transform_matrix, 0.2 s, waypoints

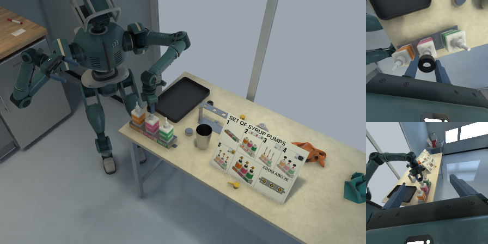R 320 -211 444, 64 73 -23, 75 -67 -3, 110. L 474 126 208, -1 0 -100, 100 -1 -1, 39. Base. Camera 1637 -225 1420, -61 28 -74, 41 91 1
right matrix: 0.174 0.746 0.643 0.320 0.148 -0.666 0.732 -0.211 0.974 -0.032 -0.226 0.444; gripper: 0.110
left matrix: 0.007 1.000 -0.007 0.474 1.000 -0.007 -0.003 0.126 -0.003 -0.007 -1.000 0.208; gripper: 0.039
base: 0.000 0.000 0.000

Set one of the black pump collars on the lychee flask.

left matrix: -0.045 0.999 -0.007 0.474 0.999 0.045 -0.003 0.127 -0.003 -0.007 -1.000 0.199; gripper: 0.033
